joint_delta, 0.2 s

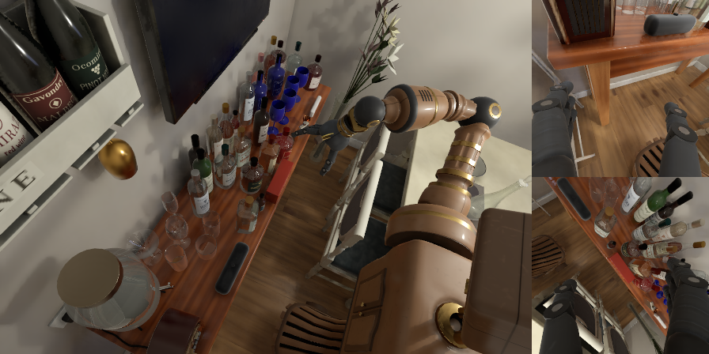R joints 19 113 130 109 -70 68, 436 -372 1301, 39 7 -92, 81 -51 30, 126, tips 0 -75 145, 23 74 147, 0 74 147, -23 74 147. L joints -52 31 120 75 -12 33, 317 253 853, 76 -40 -51, -44 -89 4, 126, tips 0 76 145, 23 -74 147, 0 -74 147, -23 -74 147. Torso joints 840. Camera 439 210 2006, 11 -51 -85, -91 -40 12

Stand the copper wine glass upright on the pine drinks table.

R494497500480526452500 L500500500500500500500
